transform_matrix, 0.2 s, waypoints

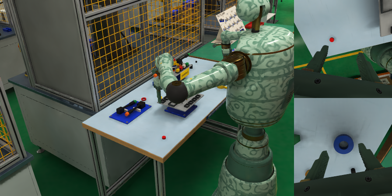R 455 -600 54, 0 0 -100, 49 -87 0, 65. L 370 327 211, 1 0 -100, -48 -87 0, 62. Base. Camera -429 1455 990, 55 -68 -49, -80 -60 -7
right matrix: 0.871 0.491 -0.001 0.455 0.491 -0.871 0.003 -0.600 0.000 -0.003 -1.000 0.054; gripper: 0.065
left matrix: 0.875 -0.485 0.006 0.370 -0.485 -0.875 0.001 0.327 0.004 -0.004 -1.000 0.211; gripper: 0.062
base: 0.000 0.000 0.000

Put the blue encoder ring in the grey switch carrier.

right matrix: 0.871 0.491 0.004 0.456 0.491 -0.871 -0.005 -0.602 0.001 0.006 -1.000 0.052
left matrix: 0.876 -0.482 0.006 0.370 -0.482 -0.876 0.007 0.330 0.001 -0.009 -1.000 0.211; gripper: 0.061
